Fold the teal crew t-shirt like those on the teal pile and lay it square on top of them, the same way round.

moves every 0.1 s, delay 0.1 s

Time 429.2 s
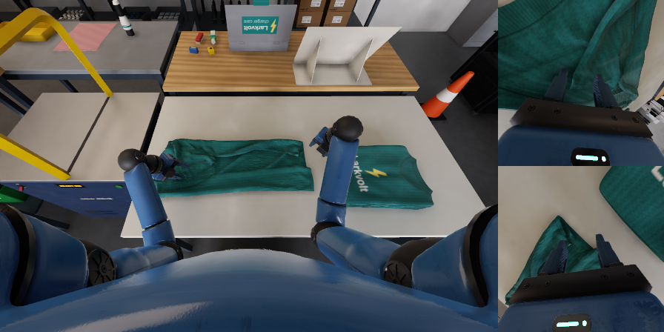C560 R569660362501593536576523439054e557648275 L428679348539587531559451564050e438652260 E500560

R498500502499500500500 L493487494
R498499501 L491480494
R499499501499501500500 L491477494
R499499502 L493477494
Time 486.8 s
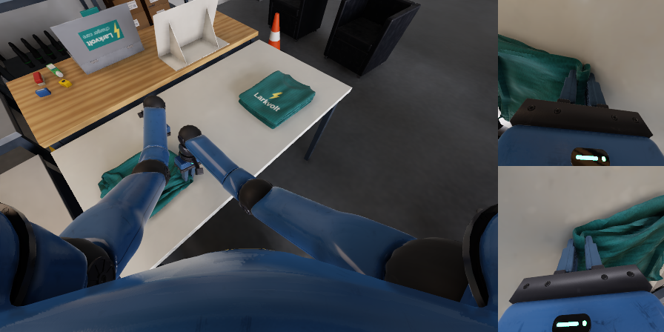C560 R432683342473594481433467434019e503621296 L393683379473594481567533567020e427623313 E500560

hold
R499502501500500500497
hold
R500502500
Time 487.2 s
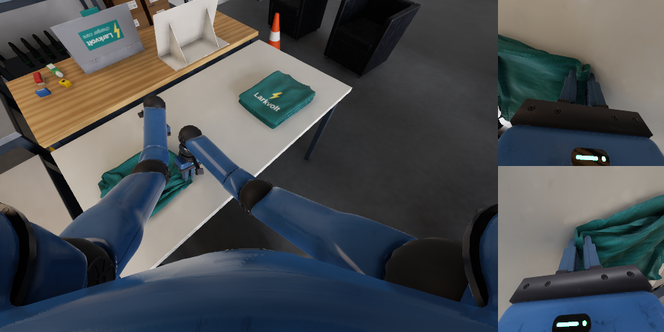C560 R432683342473594481433467434015e503621296 L393683379473594480567533567020e428622313 E500560

hold
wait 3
R500502501500500500492 L499504500500500500490
R500503501500500500492 L499504500500500500490
R500503500500500499492 L499503500500500500490
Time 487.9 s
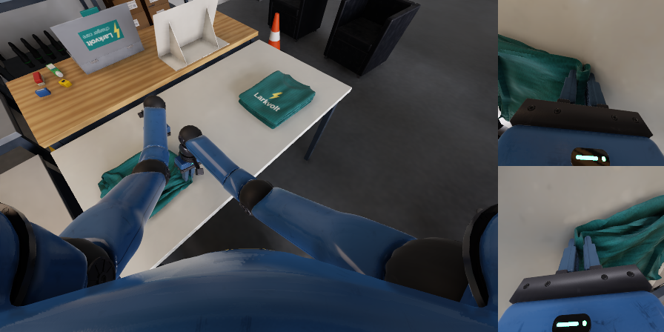C560 R432683342472594481433467434015e504621296 L393683379473594480567533567020e428622313 E500560

R500503500500500499494
R499505500500500499495
L500505501500500499493
R500505501 L500505501500500499493
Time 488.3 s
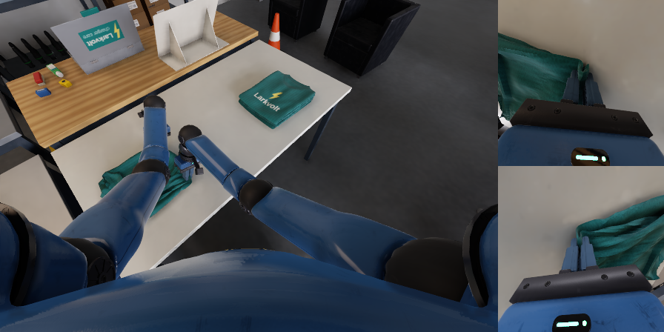C560 R432683342472594481433467434008e503621296 L393683379472594480567534567014e428622313 E500560

L500505501501500499494
R500505501 L500505501501501499494
L499505500500501499494
hold
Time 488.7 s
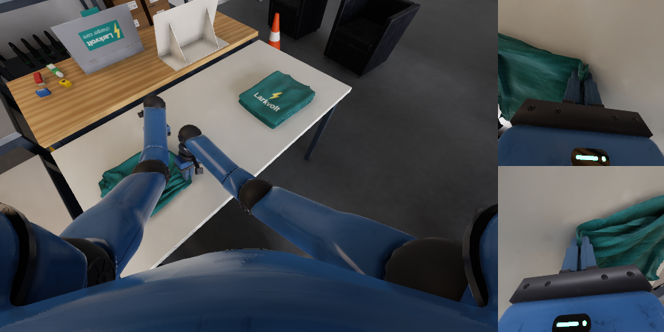C560 R432683342472594481433467434008e503621297 L393683379472594481567533567011e428623313 E500560

L500505501
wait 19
R501504501 L500504501
R501498501e501496499 L500499501e500495499
R500490501e501486499 L499490501e500486499
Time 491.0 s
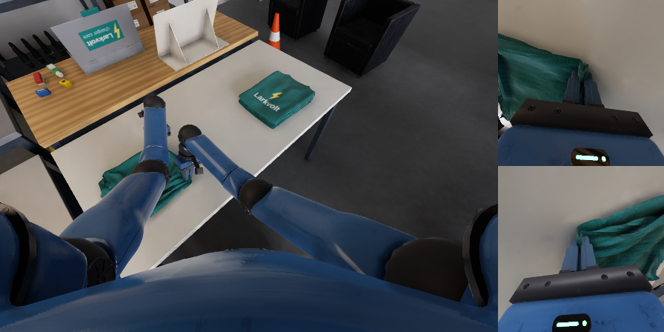C560 R432682342472594481433467434007e503621296 L393683379472594481567533566011e428623313 E500560

R500482501e500480500 L499481501e500480499
R500475500e500479500 L500475500e500479499
R500474499e501480500 L501474499e500479500
R501478499e500480500 L500478499e500479500
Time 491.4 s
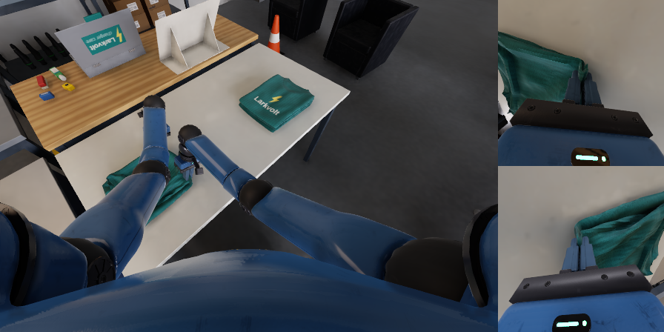C560 R433682341473594480433467434007e504621295 L393683378473594481568533566010e428623311 E500560

R501480500e500480500 L500480500e500479500
R500483501e500479501 L500483500e500479501
R500490501e500482501 L500490501e500482501
R500496500
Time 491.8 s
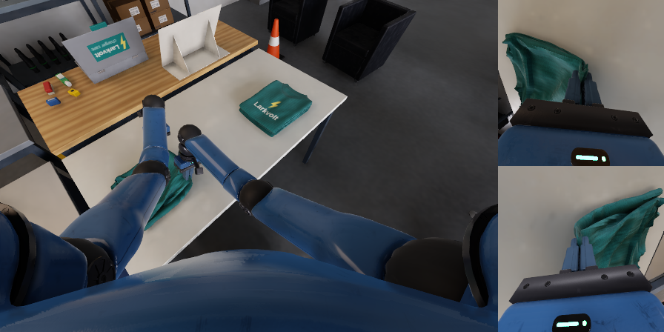C560 R432682341473594481433467434007e504621295 L393683378473594481567533566010e428623312 E500560

hold
hold
hold
hold
